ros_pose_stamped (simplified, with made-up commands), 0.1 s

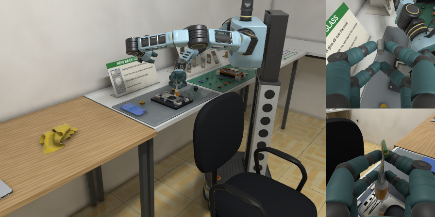R 402 228 119, 0 99 -17, 100 0 1, 0, tips 19 -4 129, 19 9 129, -19 12 129, -19 -10 129. L 553 172 240, -24 -84 -48, -94 33 -11, 10, tips 18 13 130, 19 -13 130, -19 -6 131, -19 5 131. Base. Camera 301 1733 685, 11 -90 -43, -99 -12 0
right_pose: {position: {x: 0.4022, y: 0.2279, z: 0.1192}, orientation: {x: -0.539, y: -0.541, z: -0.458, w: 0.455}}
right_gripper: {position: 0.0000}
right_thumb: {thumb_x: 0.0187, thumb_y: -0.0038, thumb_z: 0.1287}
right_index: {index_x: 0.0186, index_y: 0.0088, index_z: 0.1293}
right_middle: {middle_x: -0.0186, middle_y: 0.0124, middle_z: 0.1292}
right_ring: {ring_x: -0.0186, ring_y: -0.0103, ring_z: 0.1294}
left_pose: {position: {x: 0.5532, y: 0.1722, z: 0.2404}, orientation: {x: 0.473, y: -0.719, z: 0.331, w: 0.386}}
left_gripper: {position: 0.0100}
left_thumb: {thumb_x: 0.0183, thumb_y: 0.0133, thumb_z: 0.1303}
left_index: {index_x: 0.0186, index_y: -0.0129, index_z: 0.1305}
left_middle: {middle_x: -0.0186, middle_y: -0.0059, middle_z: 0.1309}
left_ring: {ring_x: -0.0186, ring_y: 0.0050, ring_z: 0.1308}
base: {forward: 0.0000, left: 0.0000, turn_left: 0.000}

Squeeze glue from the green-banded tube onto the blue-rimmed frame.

right_pose: {position: {x: 0.3990, y: 0.2233, z: 0.1193}, orientation: {x: -0.539, y: -0.541, z: -0.458, w: 0.455}}
right_thumb: {thumb_x: 0.0188, thumb_y: 0.0124, thumb_z: 0.1196}
right_index: {index_x: 0.0186, index_y: -0.0210, index_z: 0.1085}
right_middle: {middle_x: -0.0186, middle_y: -0.0185, middle_z: 0.1092}
right_ring: {ring_x: -0.0186, ring_y: 0.0197, ring_z: 0.1094}
left_pose: {position: {x: 0.5533, y: 0.1723, z: 0.2404}, orientation: {x: 0.474, y: -0.719, z: 0.331, w: 0.386}}
left_gripper: {position: 0.0000}
left_thumb: {thumb_x: 0.0183, thumb_y: 0.0055, thumb_z: 0.1272}
left_index: {index_x: 0.0186, index_y: -0.0001, index_z: 0.1248}
left_middle: {middle_x: -0.0186, middle_y: 0.0087, middle_z: 0.1240}
left_ring: {ring_x: -0.0186, ring_y: -0.0101, ring_z: 0.1232}
base: {forward: 0.0001, left: 0.0001, turn_left: 0.000}
